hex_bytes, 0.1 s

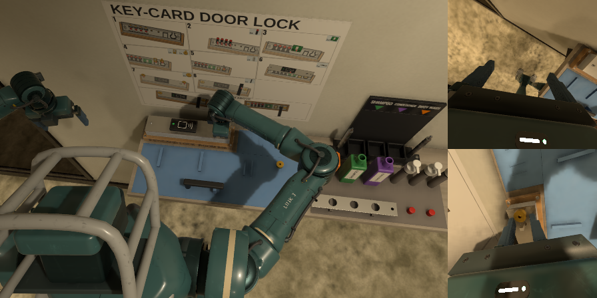R -1 959 547, 3 98 19, -11 19 -98, 30. L -480 874 515, -1 100 9, 99 0 14, 110. Base. Camera 1034, 0 90 44, 100 0 0

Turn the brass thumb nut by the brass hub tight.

82D7CF812800800800BC2800800800800800800000800800800
